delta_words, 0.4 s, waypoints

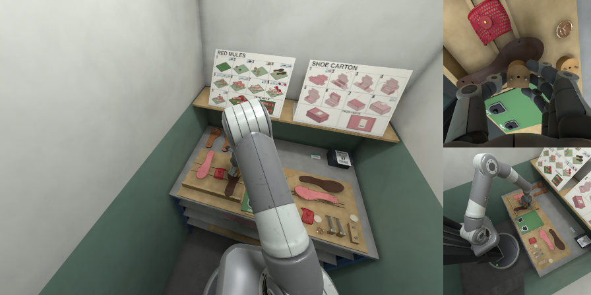R 100 822 574, 0 100 2, 71 -1 71, 39, tips 0 -30 175, 30 26 178, 0 32 179, -30 21 176. Base. Camera 1711, 0 73 68, 100 0 0

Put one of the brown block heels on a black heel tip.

R right 22 up 4 near 46 ccw 33 close 15t500513496i500493498m500487497r500500500 B500500499
